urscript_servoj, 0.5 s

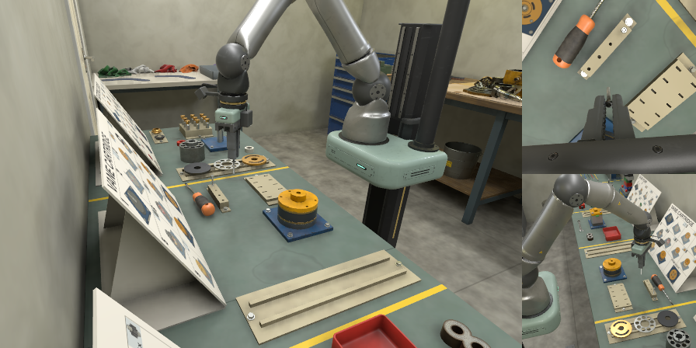R joints 22 33 38 106 -26 50 -107, 534 65 143, 0 0 -100, -69 -72 0, 8. Torso joints 515. Base. Camera 816 794 447, -40 -81 -42, -90 44 2
servoj([0.3774, 0.5692, 0.6616, 1.8437, -0.4482, 0.8773, -1.8761])
rq_move(237)
set_torso([0.515])
set_base([0.000, 0.000, 0.0000])

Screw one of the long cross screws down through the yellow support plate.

servoj([0.3600, 0.5401, 0.8944, 2.0088, -0.5570, 0.8561, -2.3420])
rq_move(255)
